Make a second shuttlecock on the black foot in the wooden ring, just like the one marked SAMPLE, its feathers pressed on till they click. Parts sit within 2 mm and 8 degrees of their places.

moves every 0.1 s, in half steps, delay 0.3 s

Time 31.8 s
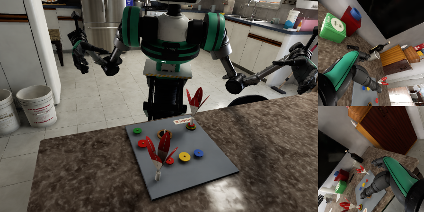C532 R444560426590517459456516411096t515488623i521606624m504606625r487607622l472604602e432607527 L611550393408508461460477589096t515512623i521394624m504394625r487393622l472396602e615604485

hold
Rm500498500
Ri498500500m500481499r500489501l500498501
Ri496500500m500456485r500458494l502476507
Ri495500500m502445462r502437467l506446496
Rm502458456r503449447l507439468
Ri498500500m502482469r502476456l505461455
Rr501496479l501489465
Rm500499494l500501483
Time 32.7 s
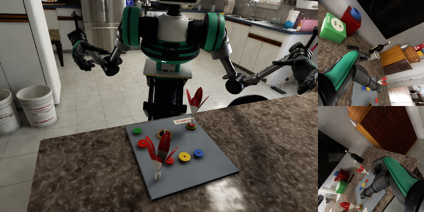C532 R444560426590517459456516411076t515488623i517605624m505553600r488551603l476563606e432607527 L611550393408508461460477589096t515512623i521394624m504394625r487393622l472396602e615604485

Ri500499500m500500495r500501495
R508506494500500502500t500506501i500494501r500501496l501500497
R521516487500500504500t500511501i500489501
R539530476502498506500t500512501i500485501
R556542464504498510500t500513500i500488500
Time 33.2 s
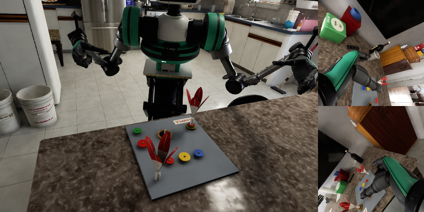C532 R444561426589517459456516411071t515488623i516604624m506544575r490540568l478539560e432607527 L611550393408508461460477589096t515512623i521394624m504394625r487393622l472396602e615604485

R568548457503498512500t500506500i500494500
R576552451503498514500t500506500i500498500
R582554449503498514500t500505500i500495500r500500499l500500499
R584554448503498514500t500502500i500499500
R584550446503498518500
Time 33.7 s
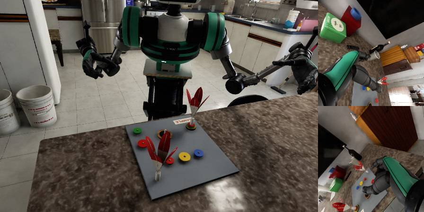C532 R457571417589525461457514411046t515504624i516587625m506544574r490540566l479539560e432608527 L611550393408508461460477589096t515512623i521394624m504394625r487393622l472396602e615604485

R585546444505496524500
R587544444507496528500i499501500l500500501e506510412
R588542444509494532500r500500501e516510401
R590540444509494534500
R593538442509494534500
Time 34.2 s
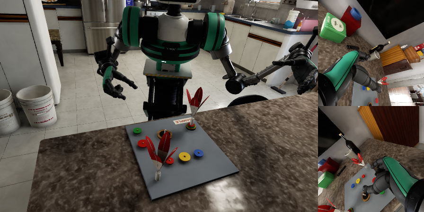C532 R479585403584541466458510410043t515507624i516586625m506544574r490540566l479539559e431609515 L611550393408508461460477589096t515512623i521394624m504394625r487393622l472396602e615604485

R593536440509494534500
R593532440509494534500
R595532440509494534500
R597532442509494534500
R597536442509494534500e558458402
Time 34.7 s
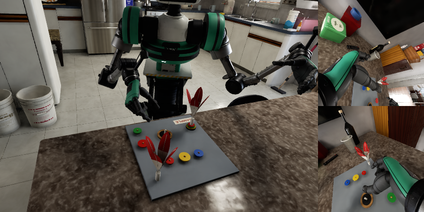C532 R502597389570567475462505408044t515507624i515587625m506544574r490540566l479539560e438610488 L611550393408508461460477589096t515512623i521394624m504394625r487393622l472396602e615604485

R594540444509494534500e542438400
R578552451507496528500e524434415
R556566464505498520500e520454447
R531566479504498510500e517484479
R514552491500500504500e512502501
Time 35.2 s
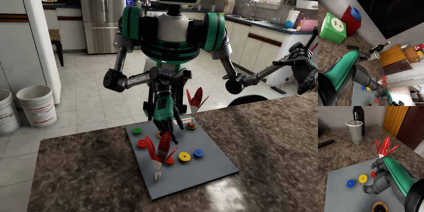C532 R526608374548587484467502406044t515507624i515587625m506544574r490540566l479539560e453601462 L611550393408508461460477589096t515512623i521394624m504394625r487393622l472396602e615604485

R502532496
R500514500
hold
R500500500
Ri500499500
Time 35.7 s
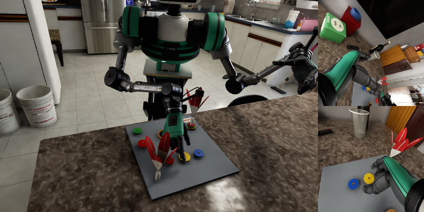C532 R531621370541590486467500406044t515507624i515587625m506544574r490540566l479539560e457596456 L611550393408508461460477589096t515512623i521394624m504394625r487393622l472396602e615604485

R498506498502500500500t499505500i500494500
R496516498
R496522498t500505500i500494500
R496526498t500504500i500495500
R498522498i500495500
R498516500t500503500i500495500
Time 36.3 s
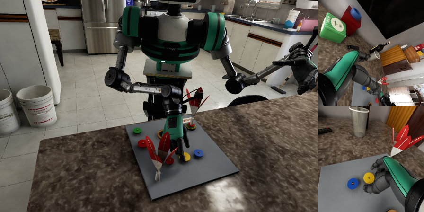C532 R531623370541590487467501406037t515511624i515581625m506544574r490540566l479539560e457596457 L611550393408508461460477589096t515512623i521394624m504394625r487393622l472396602e615604485

R500508500t500504500i500495500
Rt500504500i500495500
R500500500t500504500i500495500
Rt500504500i500495500
Rt500504500i500495500
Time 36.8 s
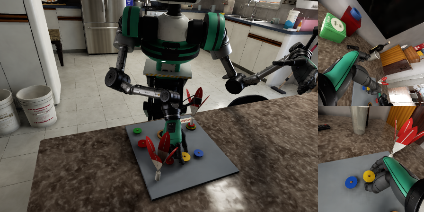C532 R531628370541590487467501406028t515516624i515574625m506544574r490540566l479539560e457598458 L611550393408508461460477589096t515512623i521394624m504394625r487393622l472396602e615604485

Rt500503500i500497500r500500499l500500499
R500496500t501507499i501493499m500500497r500500497l500500497
R500494500i501493498l501500497
R500488500t501509499i501491498m500500497r500500497
R500482502m500500497r500500497l501501497
R498472506m500500497r500500497
R491464516m500500497r500500497
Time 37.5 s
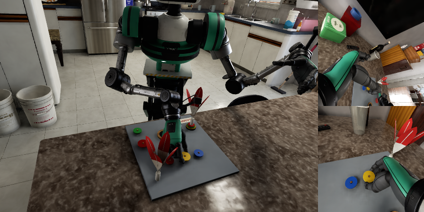C532 R531627370541590487467501406024t515519624i515571626m506544572r490540564l479539558e457597458 L611550393408508461460477589096t515512623i521394624m504394625r487393622l472396602e615604485

R478466535m500500497r500500497l500500498
R463480562e449514528
R454490582m500500497r500501498l500501498e436520541
R450494590502502500500e434520551
R452496588e438516551
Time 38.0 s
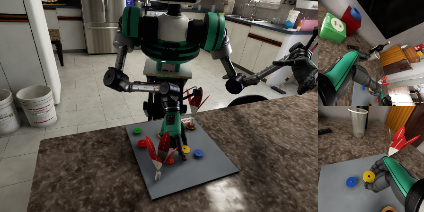C532 R529620373541590486467501406024t515519625i515571625m506544567r490540560l479540554e454598459 L611550393408508461460477589096t515512623i521394624m504394625r487393622l472396602e615604485

R457498580m500501499r499502499e442510550
R465506563
R476512541
R487514523
hold
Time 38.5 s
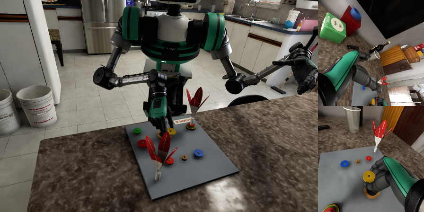C532 R517618395541590486466501406024t515519625i515571625m506544564r490541558l479541552e438602471 L611550393408508461460477589096t515512623i521394624m504394625r487393622l472396602e615604485

hold
hold
R502502498
R502504498
R500506498
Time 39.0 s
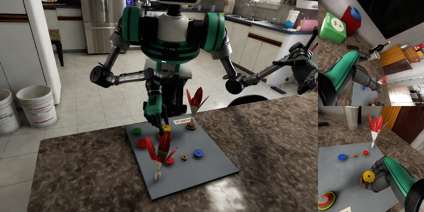C532 R514620401541590487466501406024t515519625i515571625m506545564r490542557l479541552e433603476 L611550393408508461460477589096t515512623i521394624m504394625r487393622l472396602e615604485

R500506500
R500508500
R500508500
R500510500
R500512502
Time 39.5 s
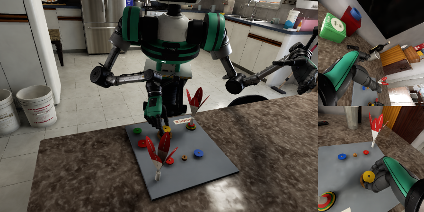C532 R514622400541590487466502406024t515519625i515571625m506545564r490542557l479541552e434603476 L611550393408508461460477589096t515512623i521394624m504394625r487393622l472396602e615604485

R500514500
R500512500
R500508500
hold
hold
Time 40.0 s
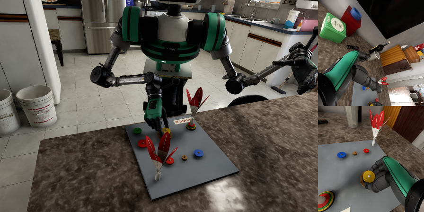C532 R514625400541590487466502406024t515519625i515571625m506545564r490542557l479541552e434603477 L611550393408508461460477589096t515512623i521394624m504394625r487393622l472396602e615604485

hold
R500502500t500504499i501496499
R500504500t500501500i500499500
Rt500499500i500501500
Rt500498500i500502500
Rt500498500i500503500
Rt500497500i500503500
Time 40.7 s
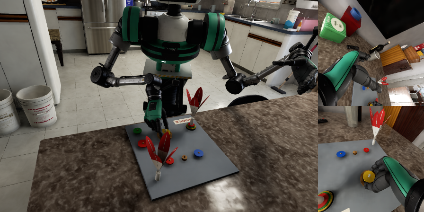C532 R514626400541590487466502406025t515518624i515571625m506545564r490542557l479541552e434604477 L611550393408508461460477589096t515512623i521394624m504394625r487393622l472396602e615604485

Rt500491500i500511500m500499504r500499502l500499502
R500498500t500492500i500514500m500499507r500497504l501498503
R500482500t500496500i500514500m500499507r500498506l501497503
R496464500i500504500m500500506l501498503
R476454503500506500500i500498500r500501503l500500502
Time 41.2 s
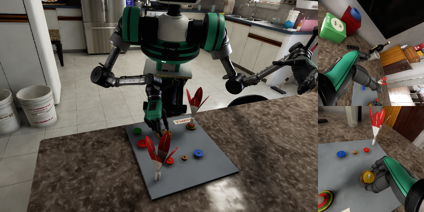C532 R514626400541590487466501406031t515514625i515575625m506544565r490542558l478541553e434604478 L611550393408508461460477589096t515512623i521394624m504394625r487393622l472396602e615604485

R454456506500512502500r500500502l500500502e474484499
R424474509502518504500m500500501r500500502e457482516
R403498510502524504500r500500502l500500502e447482534
R401514512502524504500
R413520510502520504500
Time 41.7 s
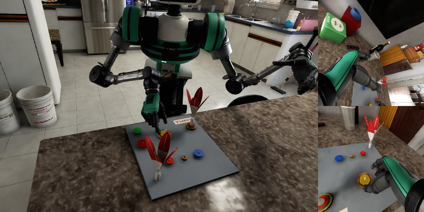C532 R509618401540590485462501408040t515510625i515585625m506543573r490540564l479539557e431602477 L611550393408508461460477589096t515512623i521394624m504394625r487393622l472396602e615604485

R440524505502514504500
R466524503502510502500
R486516501
hold
hold
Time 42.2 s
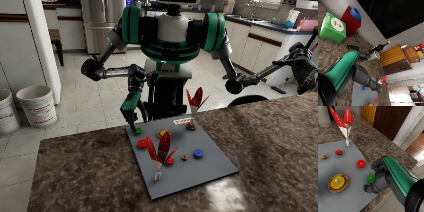C532 R487621403534592479446501416039t515510625i515584625m506543574r490540566l478539559e419598486 L611550393408508461460477589096t515512623i521394624m504394625r487393622l472396602e615604485

R500500500
Rt500502500i500497500
R500506500500502502500t500504500i500495500
R500514500i500495500
R500518502t500504500i500495500
R500518502t500503500i500495500
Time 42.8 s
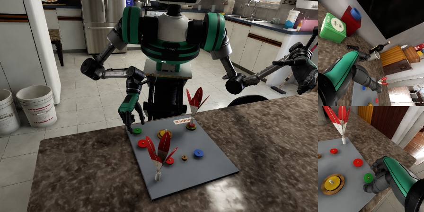C532 R485623403533592479444501417038t515510625i515583625m506543574r490540566l478539559e418598488 L611550393408508461460477589096t515512623i521394624m504394625r487393622l472396602e615604485

R500514500t500503500i500495500
R500510500t500504500i499495500
Rt500504500i499495500
Rt500505500i500495500
Rt500505500i500495500
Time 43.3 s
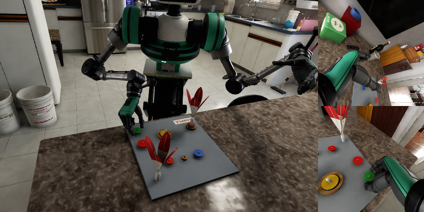C532 R485627403532592479443501418028t515516625i515575625m506543574r490540566l478539559e419599489 L611550393408508461460477589096t515512623i521394624m504394625r487393622l472396602e615604485

Rt500505500i500495500
Rt500505500i500497500
Ri501496499
R500496500t500507498i501492498m500500497r500500497l501501498
R500492500
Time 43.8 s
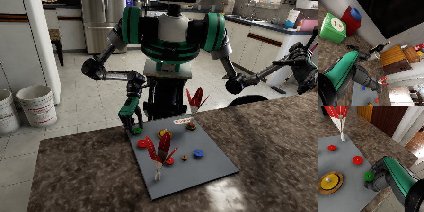C532 R485628403532592479443501418020t515521625i515570626m506543574r490540566l478539559e419599489 L611550393408508461460477589096t515512623i521394624m504394625r487393622l472396602e615604485

R500484500t501509498i501491498m500500497r500500497l501501497
R502478500m500500497r500500497
R508470498500494500500m500500497l500500498e497490486
R518466497500490500500m500500497r500500497l500500498
R540472496500484500500
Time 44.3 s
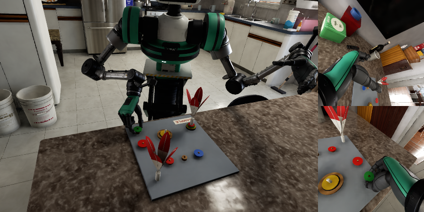C532 R485625403532592479443501418019t515522624i515569625m506543571r490540563l479540557e419599489 L611550393408508461460477589096t515512623i521394624m504394625r487393622l472396602e615604485

R566482495500482500500m500500497r500501497l500501498
R584490492500480500500
R589494490500480498500
R580496491500482498500m500501499r500501499l500501499e546510462
R568498493498484500500e539506468
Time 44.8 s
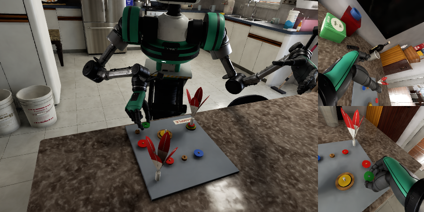C532 R495619402534592483453501412019t515522624i515569625m506543566r490541559l478540553e423599483 L611550393408508461460477589096t515512623i521394624m504394625r487393622l472396602e615604485

R548506496498488500500e527504479
R530512497500492498500
R514508499
R504502500
hold
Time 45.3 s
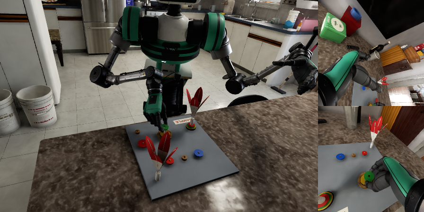C532 R513620400537592488466501406019t515522624i515569625m506544565r490542558l478541552e434602474 L611550393408508461460477589096t515512623i521394624m504394625r487393622l472396602e615604485

hold
R498502500
R498504502
R498506502
R498506500
R500508500
R500508500
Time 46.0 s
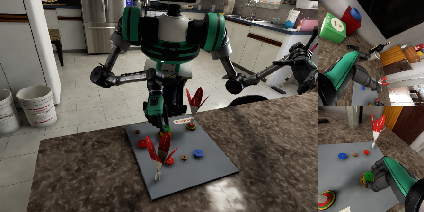C532 R514621400537592488467501406019t515522624i515569625m506544565r490542558l478541552e435602474 L611550393408508461460477589096t515512623i521394624m504394625r487393622l472396602e615604485

R500510500
R500512500
R500512502
R500512502
R500508500
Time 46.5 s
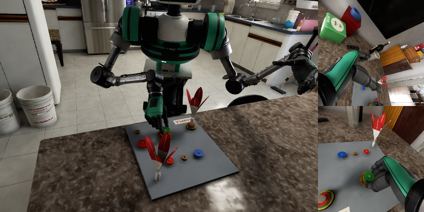C532 R514623400537592488467501406019t515522624i515569625m506544565r490542558l478541552e434602475 L611550393408508461460477589096t515512623i521394624m504394625r487393622l472396602e615604485

hold
hold
hold
R500500500t500504499i500496499
R500504500t500501500i500499500
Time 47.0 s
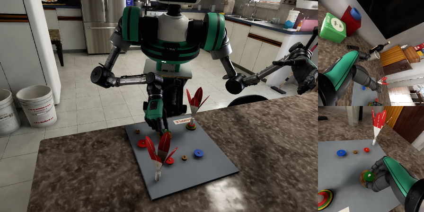C532 R514626400537592488467501406019t515522624i515569625m506544565r490542558l478541552e434603476 L611550393408508461460477589096t515512623i521394624m504394625r487393622l472396602e615604485

Rt500499500i500501500
Rt500498500i500502500
Rt500498500i500502500
Rt500497500i500503500
Rt500492500i500509500m500499504r500500502l500500502
R500496500t500494500i500511500m500500506l500500503
R500484500i500510500m500500506r500499506l501498505
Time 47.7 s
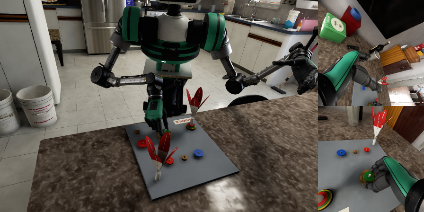C532 R514626400537592488467501406023t515520624i515571625m506544565r490542558l478541552e434603476 L611550393408508461460477589096t515512623i521394624m504394625r487393622l472396602e615604485

R500468498i500504500m500500505l500499503
R501454484500504500500i500499500m500500504r500499505
R501452466500510500500r500500502l500500502
R507470436498516498500r500500502
R510494412498522498500e548488454
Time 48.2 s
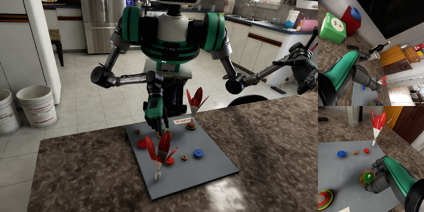C532 R514623400537592488467501406035t515514624i515583625m506544571r490541563l478540557e435603475 L611550393408508461460477589096t515512623i521394624m504394625r487393622l472396602e615604485

R508506400498524498500e552484452
R508510400498524496500l501499501e556482454
R508514408498524496500e554484460
R507518422496522498500
R504522446496516498500
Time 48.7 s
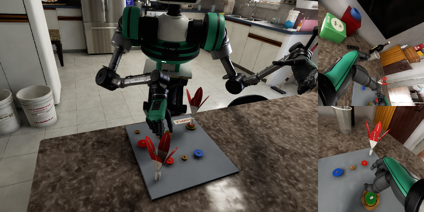C532 R515617383536591482454501411034t515513624i515581625m506544574r490541566l478540559e445600464 L611550393408508461460477589096t515512623i521394624m504394625r487393622l472396602e615604485

R503522470498510498500
R501514488
hold
hold
R500500500
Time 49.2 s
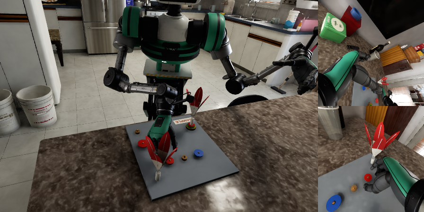C532 R517622365535590475440502420034t515513624i515581625m506544574r490540566l479539560e456597457 L611550393408508461460477589096t515512623i521394624m504394625r487393622l472396602e615604485

R500502500t500503500i500497500
R500508500t500505500i500495500
R500514500i500495500
R500516500t500504500i500495500
R498516500t500504500i500495500
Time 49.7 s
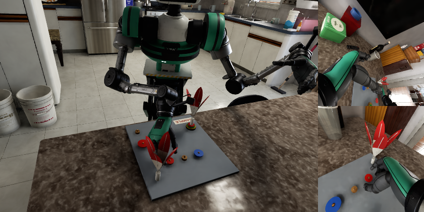C532 R517623365535590475440501420032t515515624i515579625m506544574r490540566l479539560e456597457 L611550393408508461460477589096t515512623i521394624m504394625r487393622l472396602e615604485

R500514500t500504500i500495500
R500510500t500504500i500495500
Rt500504500i500495500
R500502502t500504500i500495500
Rt500504500i500495500
